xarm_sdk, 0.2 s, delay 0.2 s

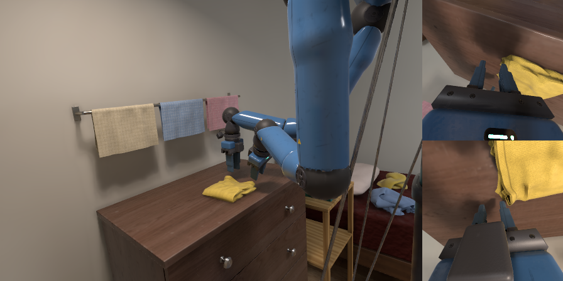R 538 -50 252, 5 0 -100, 0 100 0, 32. L 411 -41 250, 44 -33 -83, 7 94 -33, 32. Base. Camera -109 697 558, 71 -69 -18, -71 -70 -10
right.set_servo_cartesian([538.4, -50.2, 252.2, -179.9, 3.0, -179.9])
right.set_gripper_position(293)
left.set_servo_cartesian([411.1, -40.7, 249.7, -158.4, 26.2, -174.6])
left.set_gripper_position(289)
base.move(0.0, 0.0, 0.0)

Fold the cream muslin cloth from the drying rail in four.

right.set_servo_cartesian([540.8, -49.5, 258.7, -180.2, 4.1, -181.9])
right.set_gripper_position(320)
left.set_servo_cartesian([412.3, -35.8, 256.3, -157.9, 26.4, -172.9])
left.set_gripper_position(316)
base.move(0.0, -0.1, 0.0)
